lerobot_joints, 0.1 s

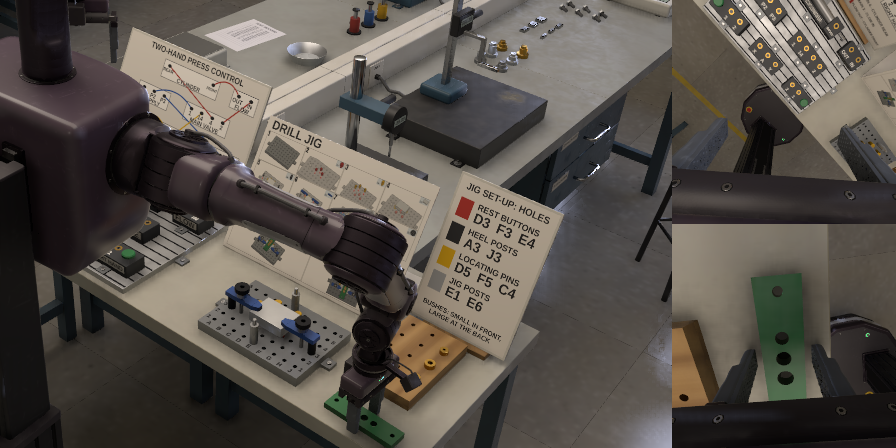R joints 66 89 -113 102 -43 -9 16, 279 -471 15, 0 0 -100, -99 12 0, 54. L joints 166 49 -136 124 -83 46 -172, 367 248 454, 0 0 -100, 64 -77 0, 110. Torso joints 875. Base. Camera -858 -992 1274, 73 39 -57, 52 -85 8
{"right_j1.pos": 65.7, "right_j2.pos": 88.9, "right_j3.pos": -113.4, "right_j4.pos": 101.7, "right_j5.pos": -43.1, "right_j6.pos": -9.1, "right_j7.pos": 15.8, "right_grip.pos": 49, "left_j1.pos": 165.9, "left_j2.pos": 48.6, "left_j3.pos": -136.1, "left_j4.pos": 123.5, "left_j5.pos": -83.2, "left_j6.pos": 45.6, "left_j7.pos": -172.2, "left_grip.pos": 100, "t1.pos": 874.6, "forward.pos": 0.0, "left.pos": 0.0, "turn_left.pos": 0.0}

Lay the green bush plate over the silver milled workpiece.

{"right_j1.pos": 65.7, "right_j2.pos": 88.8, "right_j3.pos": -113.3, "right_j4.pos": 101.5, "right_j5.pos": -43.1, "right_j6.pos": -8.9, "right_j7.pos": 15.8, "right_grip.pos": 26, "left_j1.pos": 165.8, "left_j2.pos": 48.5, "left_j3.pos": -136.1, "left_j4.pos": 123.5, "left_j5.pos": -83.2, "left_j6.pos": 45.6, "left_j7.pos": -172.3, "left_grip.pos": 100, "t1.pos": 874.5, "forward.pos": -0.2, "left.pos": 0.0, "turn_left.pos": 0.0}
